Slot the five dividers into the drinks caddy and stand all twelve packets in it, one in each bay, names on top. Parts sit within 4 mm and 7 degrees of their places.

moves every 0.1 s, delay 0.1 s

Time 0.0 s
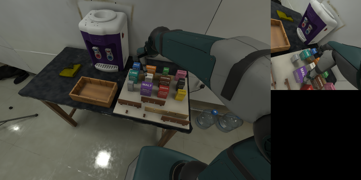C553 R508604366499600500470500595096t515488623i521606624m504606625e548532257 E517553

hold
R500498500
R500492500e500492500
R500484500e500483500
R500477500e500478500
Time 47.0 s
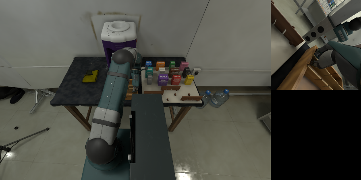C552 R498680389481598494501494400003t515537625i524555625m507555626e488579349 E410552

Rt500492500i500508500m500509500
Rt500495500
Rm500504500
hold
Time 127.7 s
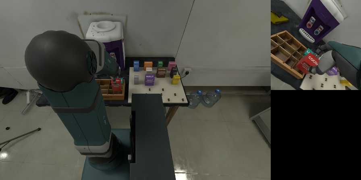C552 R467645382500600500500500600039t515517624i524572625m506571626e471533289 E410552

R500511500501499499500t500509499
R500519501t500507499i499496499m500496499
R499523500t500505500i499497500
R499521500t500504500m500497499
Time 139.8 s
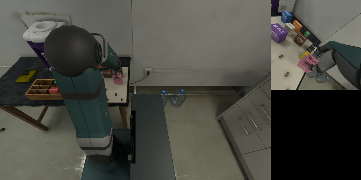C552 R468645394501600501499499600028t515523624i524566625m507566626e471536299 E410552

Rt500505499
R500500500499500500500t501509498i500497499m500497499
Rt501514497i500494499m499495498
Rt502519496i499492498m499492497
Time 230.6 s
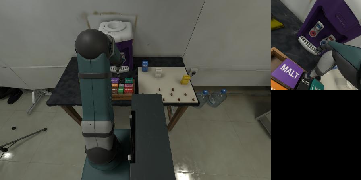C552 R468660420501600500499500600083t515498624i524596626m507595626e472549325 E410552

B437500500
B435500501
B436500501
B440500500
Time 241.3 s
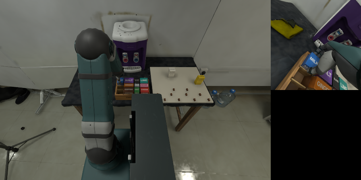C552 R470670406502600500499500600052t515513624i524579626m506579626e472548323 E410552

Rt500503500i500498500m500498500
Rt500501500i500499500m500499500
Rt500498500i500502500m500502500
Rt500497500i500504500m500504500
Rt500493500i500510500m500509500
Rt500491500i500510500m500510500
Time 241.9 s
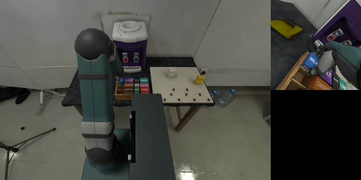C552 R470670406502600500499500600056t515510624i525581626m506581626e472548323 E410552

Rt500495500m500507499
Ri499502499
hold
hold
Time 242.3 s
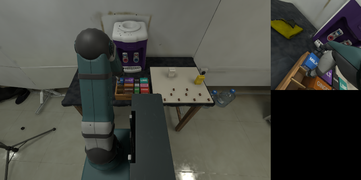C552 R470670406502600500499500600072t515503624i524590625m506590625e472548323 E410552

R500496500
R500484500
R499475505
R496474518500501501500
R494481529
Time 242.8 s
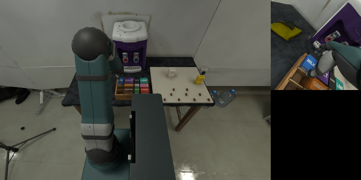C552 R470664407502600500499500600072t515504624i524590625m506590625e472545320 E410552

R493491531500500501500
R494498525
R496500513
hold
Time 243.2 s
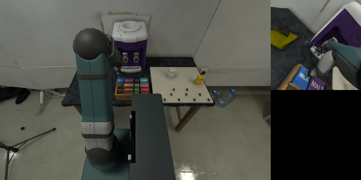C552 R467659419500600500500500600072t515504624i524590625m506590625e471548324 E410552

hold
R500500500
B499500500
B493500500
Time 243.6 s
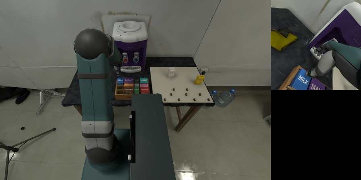C552 R467659419500600500500500600072t515504624i524590625m506590625e471548324 E410552

B485500500
B475500500
B466500500
B458500500
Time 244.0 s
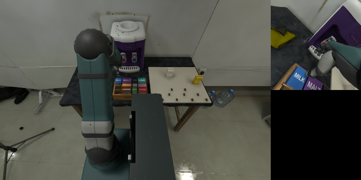C552 R467659419500600500500500600072t515504624i524590625m506590625e474548324 E410552

B451500500
B444500500
B439500500
B435500500
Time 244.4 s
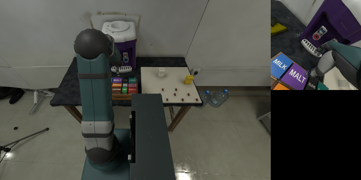C552 R467659419500600500500500600072t515504624i524590625m506590625e475548324 E410552

B431500500
B429500501
B429500501
B429500500
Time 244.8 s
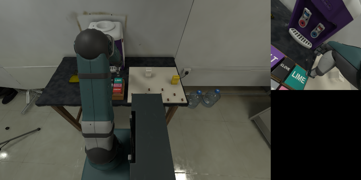C552 R467659419500600500500500600072t515504624i524590625m506590625e474548324 E410552

B431500500
B434500500
B439500500
B444500500
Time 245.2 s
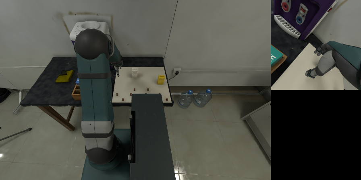C552 R467659419500600500500500600072t515504624i524590625m506590625e474548324 E410552

B451500500
B457500500
B466500500
B475500500
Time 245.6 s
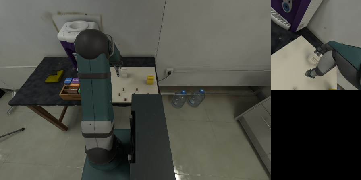C552 R467659419500600500500500600072t515504624i524590625m506590625e471548324 E410552

B484500500
B492500500
hold
hold
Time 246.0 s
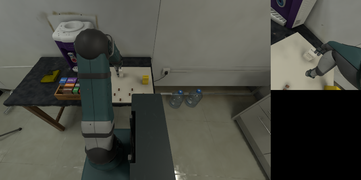C552 R467659419500600500500500600072t515504624i524590625m506590625e471548324 E410552

hold
hold
hold
hold
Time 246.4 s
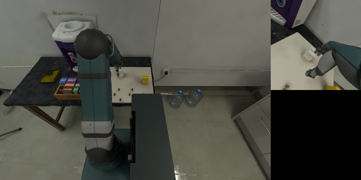C552 R467659419500600500500500600072t515504624i524590625m506590625e471548324 E410552

R499500509
R499500520500500500500
R498500530
R498500535
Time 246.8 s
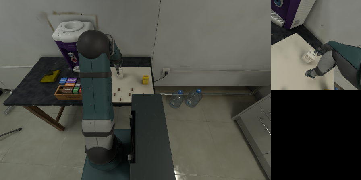C552 R467659425500600500499500600072t515504624i524590625m506590625e471550327 E410552

R498500532
R498500524
R499500513
hold
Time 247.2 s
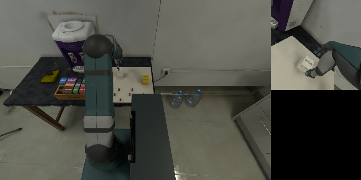C552 R466659437500600500499500600072t515504624i524590625m506590625e471558335 E410552

hold
hold
R500510501t500512500i500487500m500488500
R500521502500501500500t500513500
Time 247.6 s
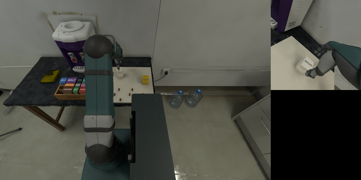C552 R466661438500600500499500600067t515506624i524587625m506588625e471558336 E410552

R500527502t500512500i500487500m500488500
R500525501500500500500t500509500i500495500m500495500
R500516500t500502500i500496500m500495500
Rt500502500m500496500
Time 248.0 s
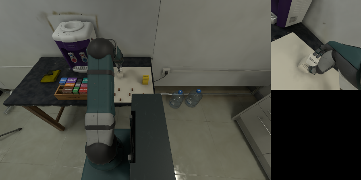C552 R466670438500600500500500600043t515518624i524575625m506577625e471563339 E410552

Rt501505499i500497500
Rt502522495i499490498m500491497
Rt503536488i498483496m500485494
R500497500t503533489
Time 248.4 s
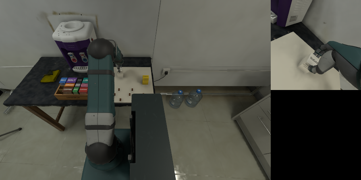C552 R466670438500600500500500600038t515521624i524573625m506574625e471563340 E410552

R500486500t502530491i498483496m499485495
R500473499t502525494i499485497m499487497
R500461499t501519496i499488498m500490498
R500454498t501514497i500492499m500493499
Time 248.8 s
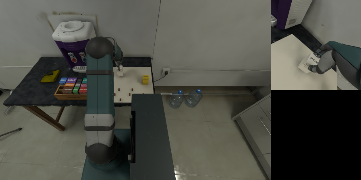C552 R466663438500600500500500600037t515521624i523573625m506573625e471561338 E410552

R500455489t501510498i500494499m500495499
R500462476t501508499i500496499m500497499
R500477463t500505499m500497499
R500490454t500504499i499497499m500498499
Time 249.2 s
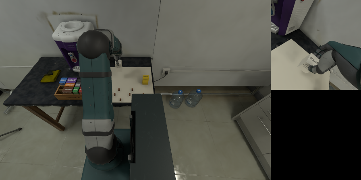C552 R466645429500600501500499600039t515519624i524573625m506573625e471548324 E410552

R500499451
R500501450t501508499m500497499
R499501449t501514498i500494499m500495499
R499501450t502521496i499491499m500492498
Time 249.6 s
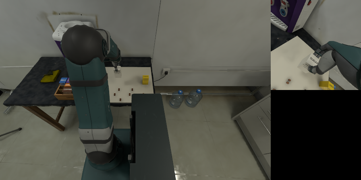C552 R466645408500600501500499600039t515519624i524573625m506573625e471539308 E410552

R500501450t502522495i499489498m500491497
R500501451t502519496
R500501457t501516497i499491498m499492498
R499501466t501513498i499492499m499494499
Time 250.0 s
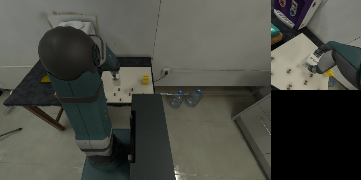C552 R466645389500600501500499600038t515520624i524573625m507573625e471535296 E410552

R500501481t501511498i500494499m499495499
R500500494t501509498i500495499m500496499
R500500500t501507499i500496499m500497499
Rt501506499
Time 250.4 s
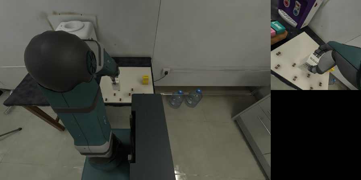C552 R466645382500600500500500600039t515519624i524573625m506573625e471533289 E410552

Rt501508499
Rt501511498i499494499m500495499 B505500500
Rt501513498 B513500500
B523500500
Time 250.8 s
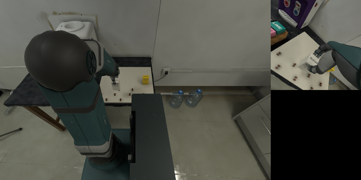C552 R466645383499600500500500600039t515519624i524573625m506573625e471533289 E410552

B532500500
Rt500511498 B540500500
B548500499
B555500499
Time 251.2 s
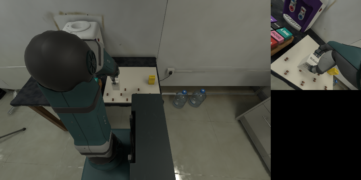C552 R466645383499600500500500600039t515520624i524573625m506573625e473533289 E410552

Rt501510499 B560500499
Rt501509499 B565500500
Rm500496499 B569500500
Rt501509499i500495500 B571500500
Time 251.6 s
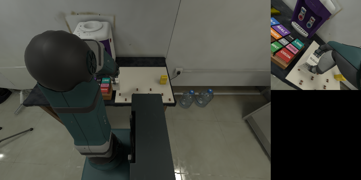C552 R466645383499600500500500600039t515519625i524573625m506573625e474533289 E410552

Rt500508499i500496500m500497499 B571500499
Rt500507499 B570500499
Rt500506499i500497499m500498499 B568500499
Rt500504499 B565500500
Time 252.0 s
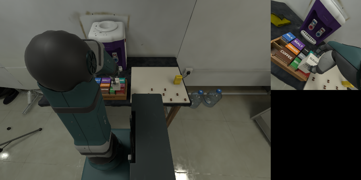C552 R466645383500600500500500600040t515519625i524573626m507573625e471533289 E410552

Ri500498500m500499500 B561500500
Rt501506500i499497500m500498500 B555500500
Rt501510499i499495499m499496499 B548500499
Rt501513498i499493498m499494498 B540500499
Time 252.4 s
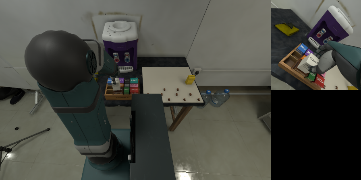C552 R466645383500600500500500600040t515519625i524573626m506574625e471533289 E410552

Rt501510498i500495499m500495499 B532500500
Rt501508498i500496499m500497499 B522500500
Rt501507499 B513500500
hold
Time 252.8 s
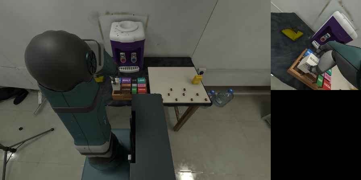C552 R467645383500600500500500600039t515519624i524573625m506573625e471533289 E410552

Rt501510499i499495499m500496499
Rt501514498i499493499m500494499
hold
Rt501512498i499494499m500495499
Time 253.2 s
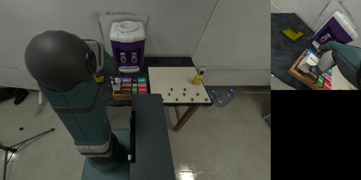C552 R466645383500600500500500600039t515520624i524573625m506573625e471533289 E410552

Rt501510498m500496499
Rt500507499i500496499m500497499
Rt500506499
Rm500498499
Rt501508499m500497499
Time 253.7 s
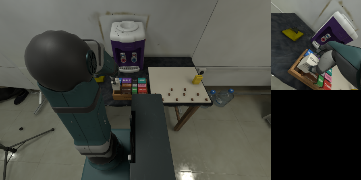C552 R466645383500600500500500600040t515519624i524573625m507573625e471533289 E410552

R500500500t501510498i499495499m499496499
R501508499500501500500t501512498i499494499m499495499
R503517499500502501500
R502523499t501513498i499493499m500494499
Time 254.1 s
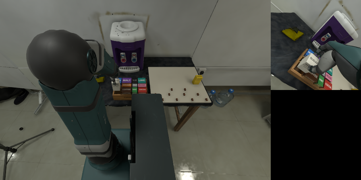C552 R466648382499600500500500600039t515519624i524573625m506573625e471533290 E410552

R501523500
R500515500
R500506500t501511498i500494499m500495498
Rt501509499i500495500m500496499
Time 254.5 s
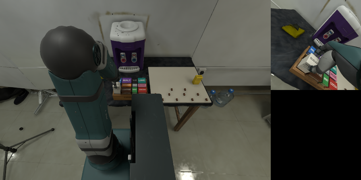C552 R467655382499600500501500600039t515519624i524573625m506573625e471535297 E410552

Rt500508499m500497499
Rt500507499i500496499
R500503499t500506499i500497499m500498499
R500507499t500505499
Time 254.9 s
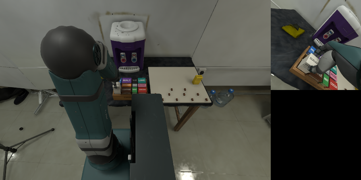C552 R467656382499600500501500600040t515519624i524573625m506573625e471535298 E410552

R500514500
R500521500t501509499i499496499m500496499
R500528500t501514498i499494499m500495499
R500530500t501516498i499493499m500493499
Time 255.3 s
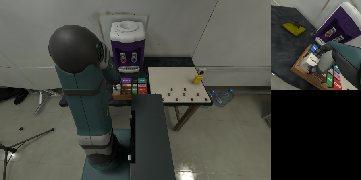C552 R467665382499600500501500600039t515519624i524573625m506573625e471538306 E410552

R500521500
R500508500t501512498m500494499
R500501499501500500500t501508498i499495499m499496498
Rt501506499i500496499m499497499
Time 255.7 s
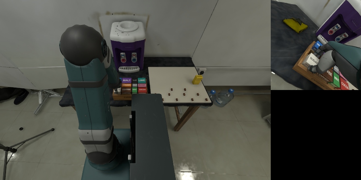C552 R467670382499600500501500600039t515520625i524573625m506573625e471540311 E410552

Rt500505499m500498499
Rt500504500i500497500
Rt500502500i500499500m500499500
Rt501500500i500501500m500501500
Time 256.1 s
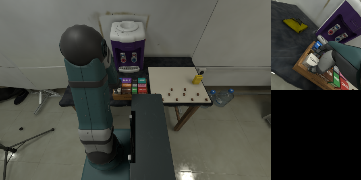C552 R467670382499600501501499600041t515518625i524573626m506573625e471540311 E410552

Rt500498500i500503500m500503500
Rt500496500i499505500m500505500
Rt500491500i499510500m500509500
Rt500493500i500508500
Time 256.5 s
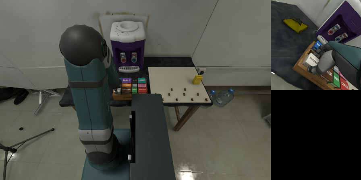C552 R467670382499600501501499600050t515514625i523579626m506579625e471540311 E410552

hold
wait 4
R500499500
R500490501
R500479502
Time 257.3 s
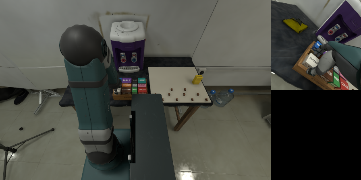C552 R467670382499600500501500600059t515510625i524583625m506584625e471540309 E410552

R500474511
R499476525
R498485538499499500500
R498494545
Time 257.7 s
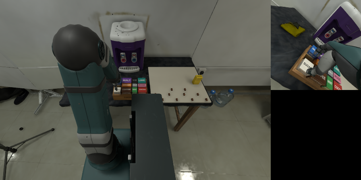C552 R467660388499600501501499600059t515510625i524584625m506584625e471538305 E410552

R499499547500499499500
R499501547
R498501541501499499500
R498500533
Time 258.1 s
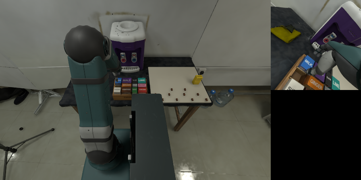C552 R466659407499600499500501600059t515510625i524584625m506584625e471543317 E410552

R499500520
R500500508500500500500
hold
hold
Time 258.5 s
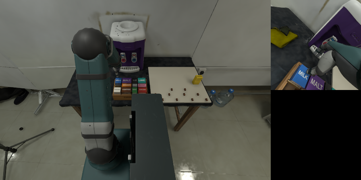C552 R465659416500600499499501600059t515510625i524584625m506584625e470547323 E410552

hold
hold
B499500500
B495500500
B489500500
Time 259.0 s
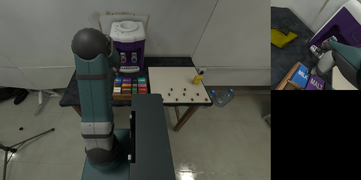C552 R465659416500600499499501600059t515510625i524584625m506584625e471547323 E410552

B481500500
B474500500
B467500500
B462500500
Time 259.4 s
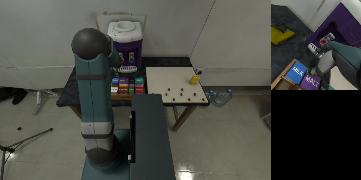C552 R466659416500600499499501600059t515510625i524584625m506584625e473547323 E410552

B456500500
B450500500
B444500500
B440500500
